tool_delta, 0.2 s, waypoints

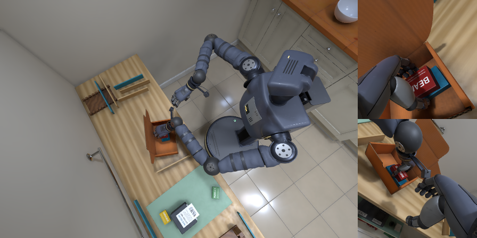R -34 1002 440, -16 99 -1, -80 -14 -58, 60, tips 15 9 125, 21 84 126, 4 84 126, -13 84 122, -28 87 110. L -165 1143 287, 0 100 0, 99 0 16, 67, tips 15 -6 124, 21 -88 125, 3 -88 126, -13 -88 122, -27 -89 109. Base. Camera 1995, -5 95 31, 100 5 0

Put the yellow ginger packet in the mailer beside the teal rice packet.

R500500500500500500499t500500500i500500500m500500500r500500500l500500500 L500500479500500502501t500500500i500500500m500500500r500500500l500499500 B500500500
